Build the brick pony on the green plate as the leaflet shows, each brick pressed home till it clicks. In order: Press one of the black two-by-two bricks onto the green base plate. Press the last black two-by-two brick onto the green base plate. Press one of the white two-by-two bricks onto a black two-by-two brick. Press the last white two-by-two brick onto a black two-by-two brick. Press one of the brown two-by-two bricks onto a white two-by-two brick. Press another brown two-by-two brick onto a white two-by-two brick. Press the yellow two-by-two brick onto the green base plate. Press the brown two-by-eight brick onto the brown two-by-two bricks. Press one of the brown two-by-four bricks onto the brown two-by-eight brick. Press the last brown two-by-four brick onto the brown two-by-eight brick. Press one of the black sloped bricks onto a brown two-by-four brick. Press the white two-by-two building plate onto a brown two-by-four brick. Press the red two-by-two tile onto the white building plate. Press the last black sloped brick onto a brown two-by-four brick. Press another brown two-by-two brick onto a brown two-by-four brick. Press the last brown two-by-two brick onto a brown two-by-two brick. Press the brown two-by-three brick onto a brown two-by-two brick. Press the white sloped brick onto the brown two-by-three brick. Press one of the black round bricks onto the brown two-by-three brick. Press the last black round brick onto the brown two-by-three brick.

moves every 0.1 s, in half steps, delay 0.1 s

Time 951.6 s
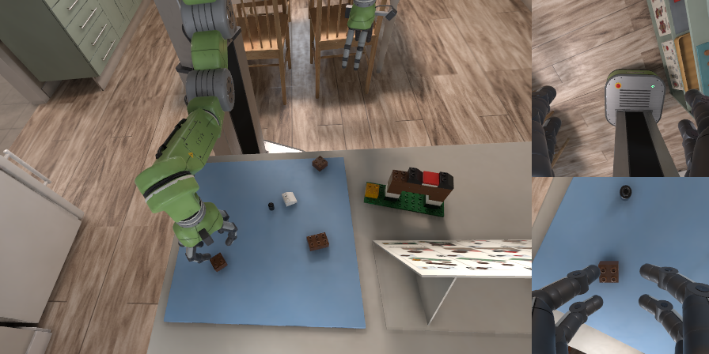C556 R446655310500600500584499554040t519472647i518528647m482528646r482472647e451608385 L554645462500600500457500410126t518574647i518426647m482426647r482574647e497599511

R491520502
R499510502
R501502502498500499500
hold
R499498502
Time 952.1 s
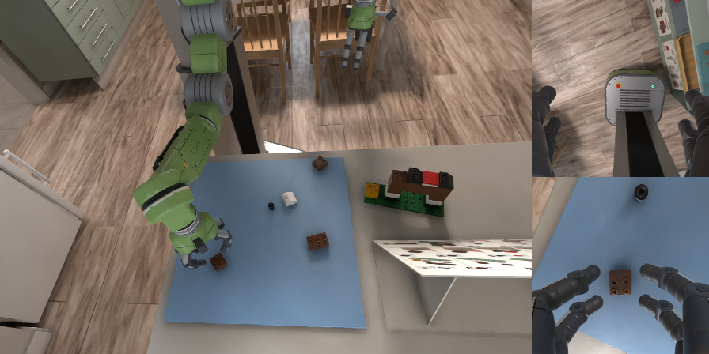C556 R444660310500600500585500553040t519472647i518528647m482528646r482472647e451609385 L554645462500600500457500410126t518574647i518426647m482426647r482574647e497599511

R499500502
R499510502
R499520504
R497526503
R499528504
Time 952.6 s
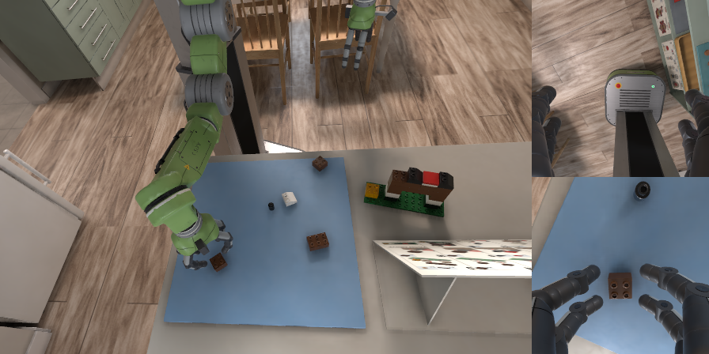C556 R444664310500600500585500553040t519472647i518528647m482528646r482472647e451610386 L554645462500600500457500410126t518574647i518426647m482426647r482574647e497599511

R499524504
R499518504
hold
R499502502
hold
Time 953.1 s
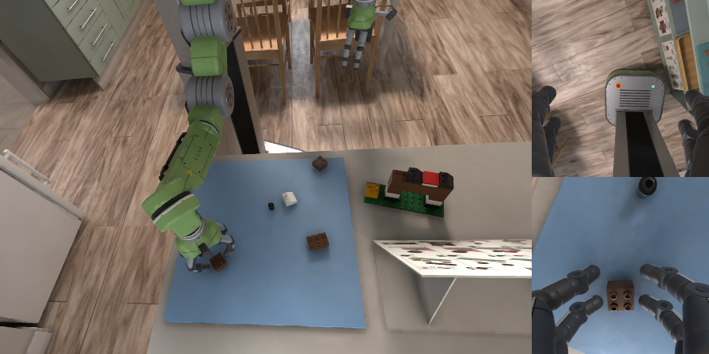C556 R443668310500600500585500553040t519472647i518528647m482528646r482472647e451612386 L554645462500600500457500410126t518574647i518426647m482426647r482574647e497599511

hold
hold
hold
R499496504
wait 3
Rm500492502r500508502
Rm500483495r500517495
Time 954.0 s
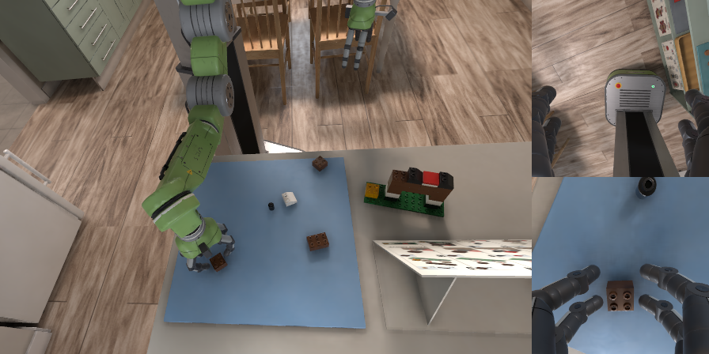C556 R443668310500600500585500553040t519472647i518528647m482526647r482474647e451612386 L554645462500600500457500410126t518574647i518426647m482426647r482574647e497599511

Rm500483495r500517495
Rm500483494r500517494
Rm500484493r500516493
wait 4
R501490504
R503478505
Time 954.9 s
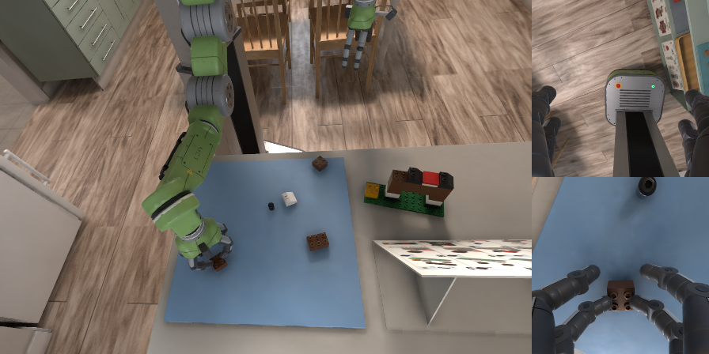C556 R443667310500600500585500553040t519472647i518528647m482518645r482483645e451612387 L554645462500600500457500410126t518574647i518426647m482426647r482574647e497599511

R509458505
R521440508500496500500
R539430515500492500500
R556426522500490500500
R574430527500486500500
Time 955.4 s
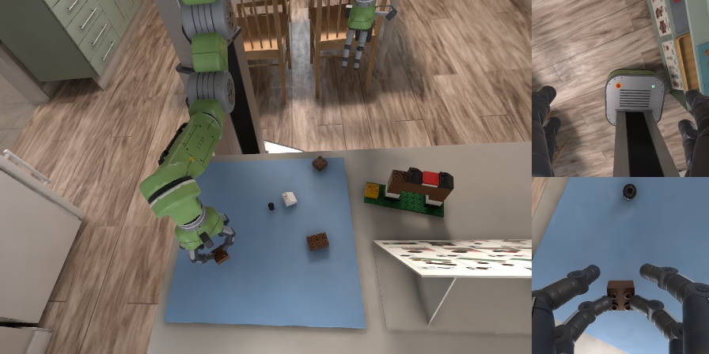C556 R450654312500600499583500556040t519472647i518528647m482518645r482483645e454608388 L554645462500600500457500410126t518574647i518426647m482426647r482574647e497599511

R583440529502484501500
R591448531502482501500
R592456534502482499500
R594462534502480499500
R596468535501480498500
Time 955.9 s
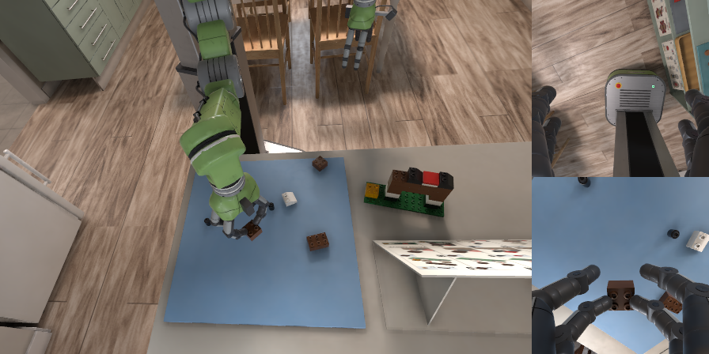C556 R473640320500600499573501568040t519472647i518528647m482518645r482483645e461603392 L554645462500600500457500410126t518574647i518426647m482426647r482574647e497599511

R598472535501480498500
R600476536502480501500
R599480533502478501500
R599484533501478498500
R601488534501480498500
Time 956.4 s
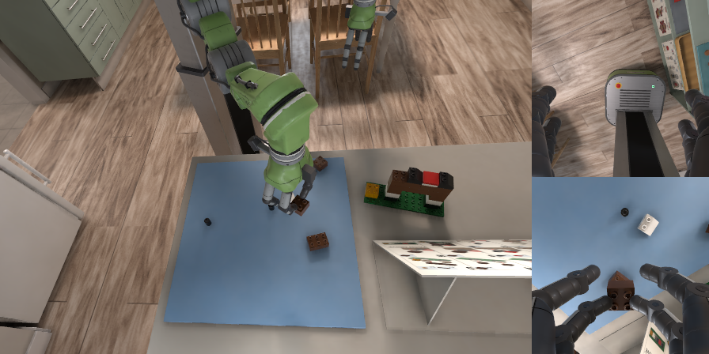C556 R500634329499600500559501581040t519472647i518528647m482518645r482483645e470598394 L554645462500600500457500410126t518574647i518426647m482426647r482574647e497599511

R601492534501482498500
R601492534501482498500
R601494534501480498500
R600498536499482498500
R598500535499482498500
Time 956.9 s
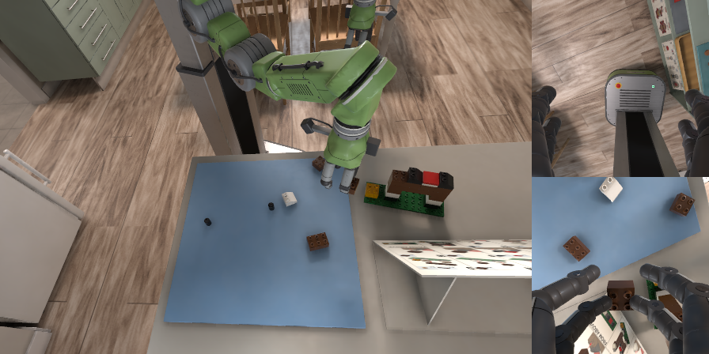C556 R527632337499600500544501590040t519472647i518528647m482518645r482483645e482597392 L554645462500600500457500410126t518574647i518426647m482426647r482574647e497599512

R594502536501484498500
R586504534501486498500
R571506530499488498500
R554508523499492498500
R533510515501494498500
